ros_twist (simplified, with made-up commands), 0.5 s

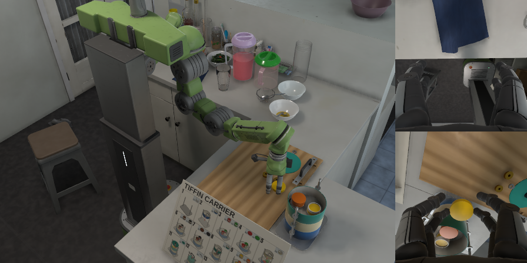R 34 -648 160, 0 -1 -100, 88 47 -1, 59, tips 19 -37 146, 18 38 146, -18 33 148, -18 -31 148. L 459 264 151, 0 0 -100, 0 -100 0, 126, tips 18 74 147, 18 -74 147, -18 -74 147, -18 74 147. Base. Camera -818 -1088 1253, 54 52 -66, 66 -75 -5

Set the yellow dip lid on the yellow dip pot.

right_twist: {linear: {x: 0.019, y: -0.205, z: 0.080}, angular: {x: 0.01, y: 0.00, z: -0.68}}
right_gripper: {position: 0.059}
right_thumb: {thumb_x: 0.000, thumb_y: 0.000, thumb_z: 0.000}
right_index: {index_x: 0.000, index_y: 0.000, index_z: 0.000}
right_middle: {middle_x: 0.000, middle_y: 0.000, middle_z: 0.000}
right_ring: {ring_x: 0.000, ring_y: 0.000, ring_z: 0.000}
left_twist: {linear: {x: 0.000, y: -0.001, z: 0.000}, angular: {x: 0.00, y: 0.00, z: 0.00}}
left_gripper: {position: 0.126}
left_thumb: {thumb_x: 0.000, thumb_y: 0.000, thumb_z: 0.000}
left_index: {index_x: 0.000, index_y: 0.000, index_z: 0.000}
left_middle: {middle_x: 0.000, middle_y: 0.000, middle_z: 0.000}
left_ring: {ring_x: 0.000, ring_y: 0.000, ring_z: 0.000}
cmd_vel: {linear: {x: 0.000, y: 0.000}, angular: {z: 0.000}}
